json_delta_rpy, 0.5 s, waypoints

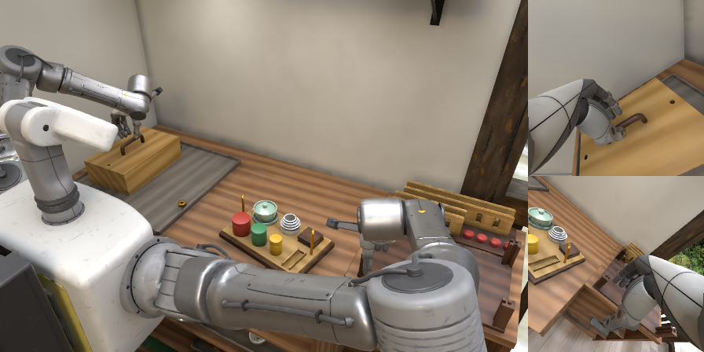R 446 -442 176, 0 0 -100, 100 9 0, 70, tips 12 8 134, 25 94 136, 6 94 135, -11 94 131. L 649 497 154, 5 3 -100, 1 -100 -3, 25, tips 15 -30 135, 25 -71 135, 6 -72 135, -11 -72 131. Base. Camera -247 -572 866, 71 41 -57, 49 -87 -2

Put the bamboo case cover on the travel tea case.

{"right": {"position": {"x": 0.4, "y": -0.3, "z": -0.9}, "rotation": {"roll": 0.1, "pitch": 0.5, "yaw": -0.3}, "thumb": {"thumb_x": -0.2, "thumb_y": -0.5, "thumb_z": -0.1}, "middle": {"middle_x": 0.0, "middle_y": -0.2, "middle_z": 0.0}, "ring": {"ring_x": 0.0, "ring_y": 0.2, "ring_z": 0.0}}, "left": {"position": {"x": 0.0, "y": 0.0, "z": -34.0}, "rotation": {"roll": -0.1, "pitch": -0.1, "yaw": 0.0}, "grip": 0.25, "thumb": {"thumb_x": 0.2, "thumb_y": 0.4, "thumb_z": 0.2}, "index": {"index_x": 0.1, "index_y": -0.4, "index_z": 0.1}, "middle": {"middle_x": 0.1, "middle_y": -0.4, "middle_z": 0.1}, "ring": {"ring_x": 0.0, "ring_y": -0.3, "ring_z": 0.0}}, "base": {"forward": 0.2, "left": 0.0, "turn_left": 0.0}}
